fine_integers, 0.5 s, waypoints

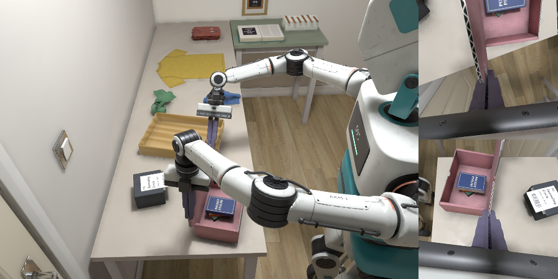R 580 -178 170, 1 62 -79, 100 0 1, 2. L 581 134 181, 0 17 -98, -100 1 0, 2. Base. Camera 380 675 988, 17 -73 -66, -98 -20 -3
57963,-17753,17042,-18422,-18402,-6396,180,58114,13427,18136,-21247,21367,1882,192,0,0,0

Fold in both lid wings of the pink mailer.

57218,-17688,17043,-19815,-17238,-6866,19,57526,13367,18136,-22673,19952,1992,0,7,-5,-1
